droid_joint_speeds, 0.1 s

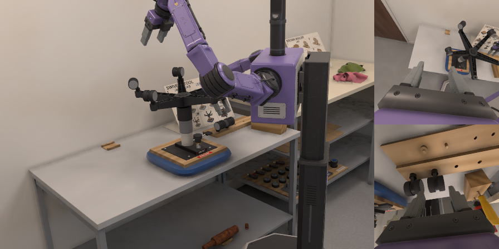R joints 73 64 82 59 67 122 -20, 418 -492 819, -50 28 -82, -49 -87 0, 59. L joints 135 69 100 93 -23 -127 -129, 449 333 1368, 54 -31 -79, -50 -87 0, 62. Torso joints 756. Base. Camera -206 1754 1600, 33 -88 -34, -94 -34 -6

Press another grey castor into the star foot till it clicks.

[-0.23, 0.00, 0.06, 0.06, 0.16, -0.30, 0.18, 0.37, 0.00, 0.00, 0.00, 0.00, 0.00, 0.00, 0.00, 0.34, 0.000, 0.000, 0.000, 0.00]
